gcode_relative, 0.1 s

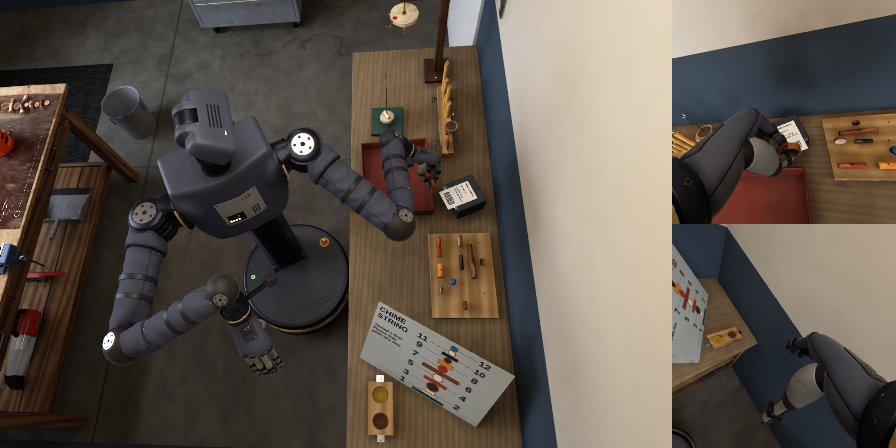R 497 -74 1262, 0 0 -100, 100 0 0, 96, tips 15 -12 123, 21 106 124, 4 106 125, -13 107 122, -28 104 102. L 187 582 1009, 42 -5 -91, -12 -99 -1, 0, tips 15 -36 124, 16 -56 125, 7 -46 63, -10 -43 56, -22 -42 51. Camera 783 125 2424, -39 7 -92, 43 90 -12

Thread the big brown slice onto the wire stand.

T2 G91 G1 X-21.8 Y2.4 Z8.9 A-0.3 B0.3 C0.7 S0.0
